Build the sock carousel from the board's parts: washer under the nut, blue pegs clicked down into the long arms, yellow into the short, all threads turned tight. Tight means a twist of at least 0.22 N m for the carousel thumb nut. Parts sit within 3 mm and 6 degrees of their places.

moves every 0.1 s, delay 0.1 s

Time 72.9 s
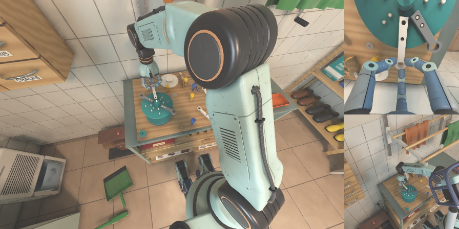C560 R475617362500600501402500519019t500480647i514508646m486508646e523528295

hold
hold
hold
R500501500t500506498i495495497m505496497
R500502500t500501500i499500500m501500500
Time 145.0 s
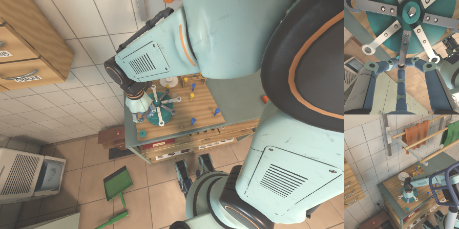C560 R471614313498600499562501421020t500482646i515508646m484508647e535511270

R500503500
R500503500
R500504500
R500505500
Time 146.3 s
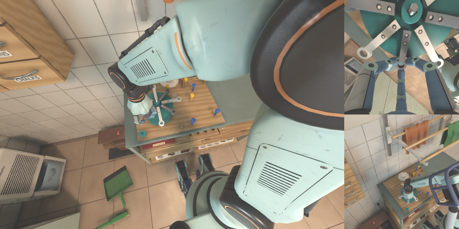C560 R471618313498600499561501421025t500479647i517509646m482510647e534512271

R500497500t500485500i514509500m487508500
R500492500i511507500
R500487500t500494500
R500482501
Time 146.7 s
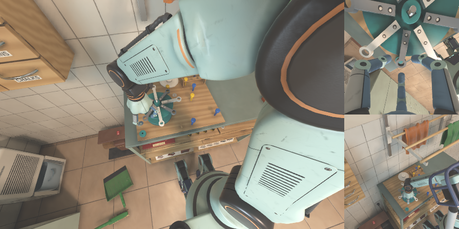C560 R471614313498600500561501421054t500465647i530517646m470517647e535511270

R502480507500501500500m500501500
R507480525500505500500
R513483545500508500500
R516489557500510499500
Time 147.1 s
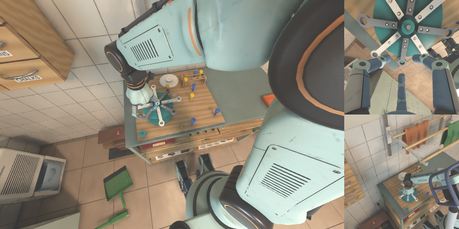C560 R474606324498600500556501417055t500464647i530518646m469518647e536511272

R517494560500511499500
R517498561501511500500
R518502562501511499500
R518510560501511499500
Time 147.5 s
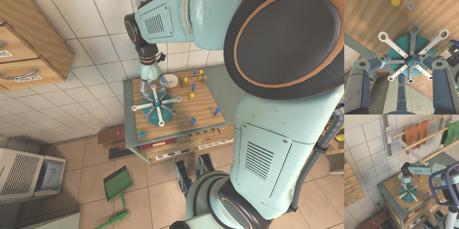C560 R482604351499600499541500409055t500465647i530518646m469518647e532518284

R517520559501511500500
R516529556501511500500
R516535553501510499500
R515538553502510499500
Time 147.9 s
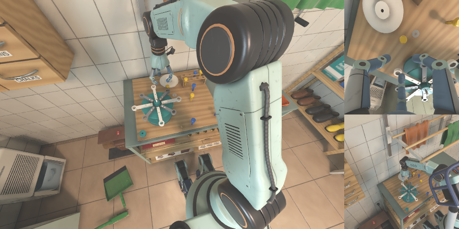C560 R489615376499600499526500403055t500465647i530518646m469518647e528532301

R514537551502509500500
R514537549501509500500
R513535544501508500500
R509529531502506500500
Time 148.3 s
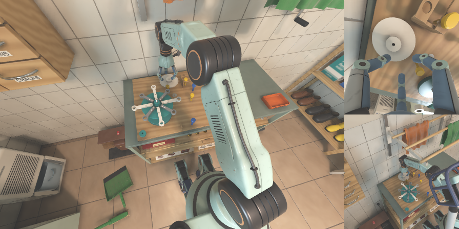C560 R496630397499600500513500401055t500465647i530518646m469518647e527552317

R505522518502504500500
R502512508
hold
hold
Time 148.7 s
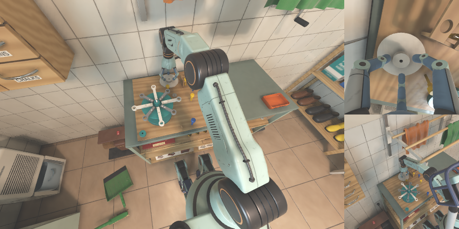C560 R497636402499600501510501400055t500465647i530518646m469518647e527559321

hold
R500505501
R500510502
R500511501
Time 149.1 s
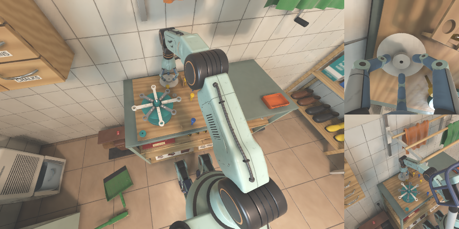C560 R497638402499600502510502400055t500465647i530518646m469518647e526560321

R500510500
hold
hold
R499500500
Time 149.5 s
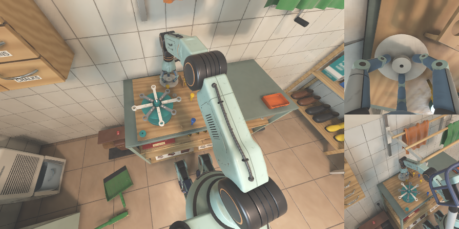C560 R497641402499600502510502400055t500465647i530518646m469518647e526561322

hold
R500500500
hold
Rt500506500i496498500m505497500
R500501500
R500502500t500506500i496498500m505497500
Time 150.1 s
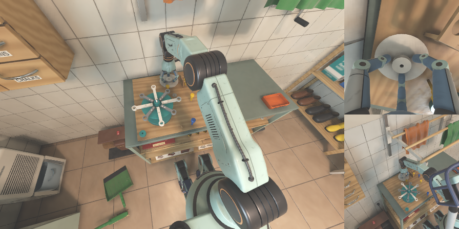C560 R497641402499600502510502400050t500468647i529517646m472517647e526561322

Rt500506500i496498500m505497500
Rt500506500i496498500m505497500
Rt500501499i496497500m505497499
Rt500502499i499499500m502499499
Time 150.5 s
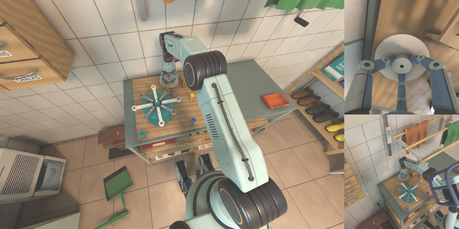C560 R497641402499600502510502400039t500472647i525514647m477514647e526561322

Rt500507498i494496498m508495497
R500495500t500513496i488493495m513492494
R500485500t500515494i484491492m517490491
R499470498m517489492
R498453494
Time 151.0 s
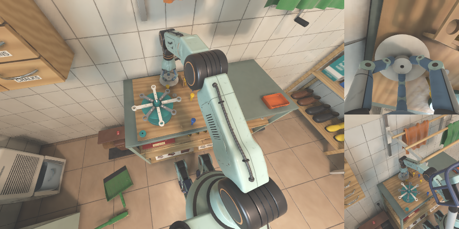C560 R497634402499600502510502400036t500475646i523513646m478514646e527558320

R496448482t500513495
R494452467
R491459453
R489467445
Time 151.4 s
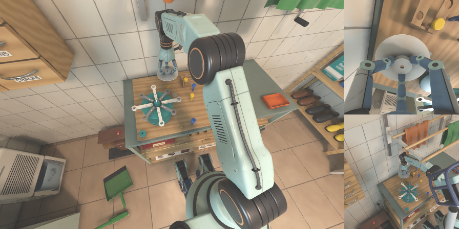C560 R494614389499600502510502401036t500475646i523513646m478513646e528539308

R488474441
R488480440
R487484437
R487491437
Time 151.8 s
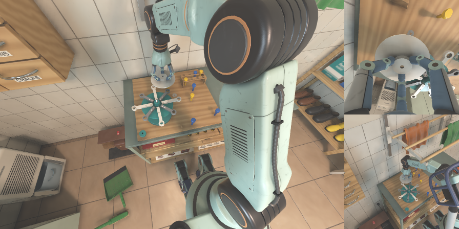C560 R489605362499600503510503401036t500475646i523513646m478513646e532521289

R487496436
R488501439
R490507452
R494514472
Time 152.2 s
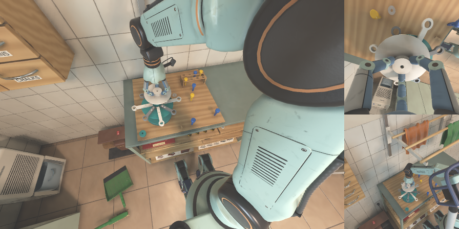C560 R484605337499600503510503401036t500475646i523513646m477513646e537512275

R498514490
R499508497
Ri484493494
hold
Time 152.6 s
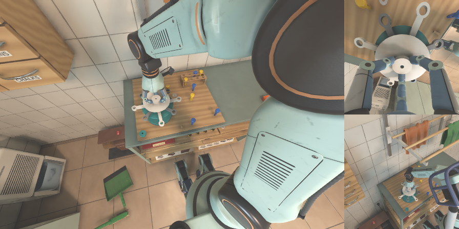C560 R483609334499600502510502400036t500475646i523514646m477513646e537512274

hold
hold
R501501500501500501500
R501503500501500502500
R500504499
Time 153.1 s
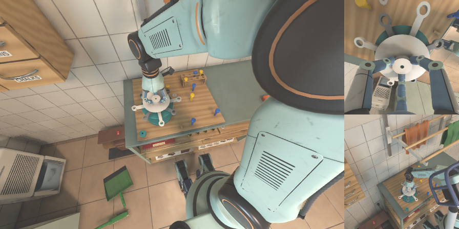C560 R484609334498600502510503400036t500475646i523514646m477513647e537512274

R500506500
R500506500
R500500500
hold
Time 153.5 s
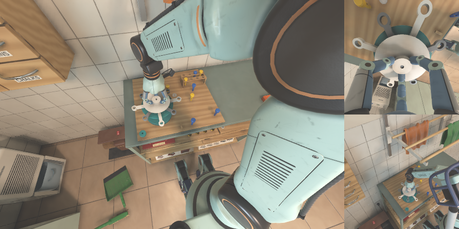C560 R484612334497600502510503400036t500475646i523514646m477513647e537512274

hold
hold
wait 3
R500501500
R500502500
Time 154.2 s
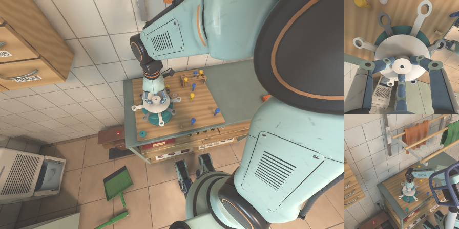C560 R483611334497600502510503401036t500475646i523514646m477513647e537512274

R500503499i485491493
R500502499
R499502500
R499503500
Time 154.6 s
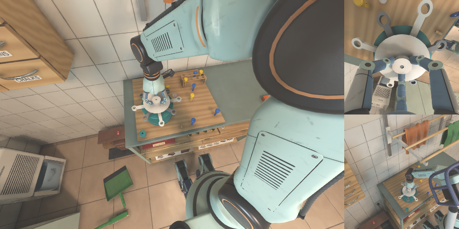C560 R483612334497600502510503401036t500475646i523513646m477513646e537512275

R500503500
R500503500
R500503500
R500503500
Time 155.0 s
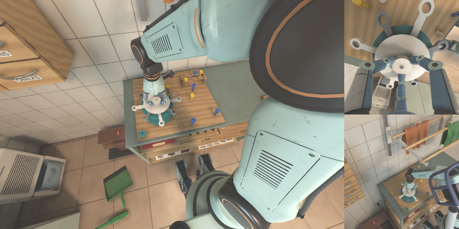C560 R483613334497600502510503400036t500475646i523513646m477513646e536513275

R500502500
R500503500
R500503500
R500503500
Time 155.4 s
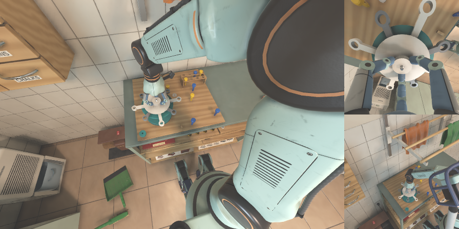C560 R483614334497600502510503400036t500475646i523513646m477513647e536513276

R500503500
hold
Ri485493494
hold
R499502500
R499501500
R500501500
R501500500
hold
R500501500
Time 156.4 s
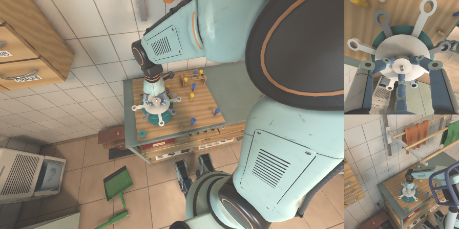C560 R484614335497600502510503400036t500475646i523514646m477513647e536513276

R500502500
R500503500
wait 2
R501501500
R500501499
R500501498
R499500498
R498500499
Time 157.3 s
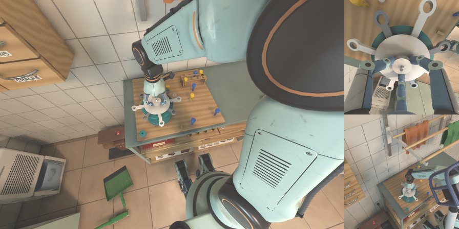C560 R484614334497600502510503400036t500475646i523514646m477513646e536513275

R498501499
R500502499
R501503500
hold
